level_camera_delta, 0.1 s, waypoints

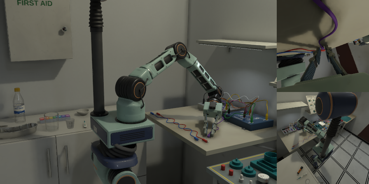R 357 533 1383, -29 53 -79, 94 0 -34, 20. Base. Camera 555, 0 23 97, 100 0 0

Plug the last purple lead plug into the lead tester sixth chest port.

R500503499501501499490 B500500500
